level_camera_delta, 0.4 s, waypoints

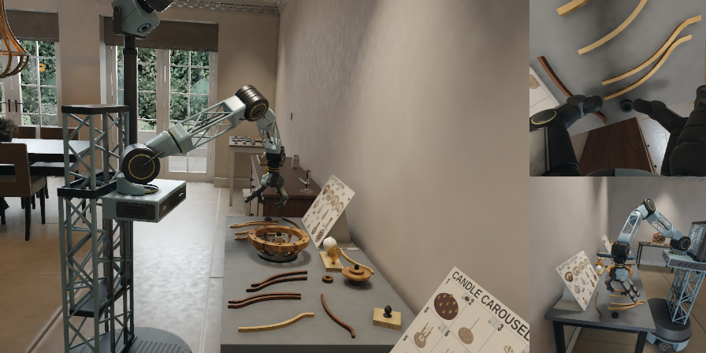R 63 570 2094, -3 100 1, -95 -3 32, 47, tips 0 -36 159, 30 125 156, 0 34 160, -30 124 157. Base. Camera 674, 1 20 98, 100 -5 0

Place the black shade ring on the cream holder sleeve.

R493561584501484499501t500500499i500499500m500501500r500501500 B500500500
